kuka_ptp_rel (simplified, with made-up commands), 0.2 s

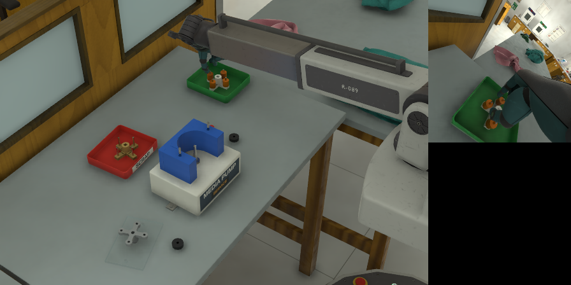R joints 9 79 294 -38 -74 88, 818 -232 68, 0 0 -100, 4 -100 0, 13, tips 15 25 122, 15 70 123, 6 36 85, -8 31 77, -18 32 69. Torso joints 697. Base. Camera -203 1195 1337, 43 -60 -67, -82 -57 -2

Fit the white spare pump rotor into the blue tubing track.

PTP_REL {A1 0.50, A2 0.09, A3 -18.3, A4 0.52, A5 4.69, A6 -6.55}
GRIP(12.2)
